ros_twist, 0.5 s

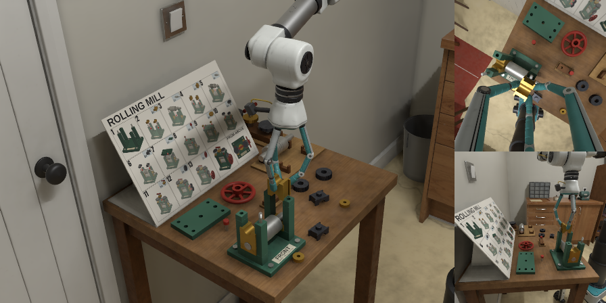R 457 -20 166, 5 10 -99, -38 -92 -11, 28, tips 0 -32 204, 14 5 199, -14 5 199. Base. Camera 198 1083 972, 28 -79 -54, -95 -30 -6

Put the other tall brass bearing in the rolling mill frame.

twist: {linear: {x: 0.000, y: 0.000, z: -0.014}, angular: {x: 0.00, y: 0.00, z: 0.00}}
gripper: {position: 0.013}
thumb: {thumb_x: 0.000, thumb_y: 0.000, thumb_z: 0.000}
index: {index_x: 0.000, index_y: 0.000, index_z: 0.000}
middle: {middle_x: 0.000, middle_y: 0.000, middle_z: 0.000}
cmd_vel: {linear: {x: 0.000, y: 0.000}, angular: {z: 0.000}}
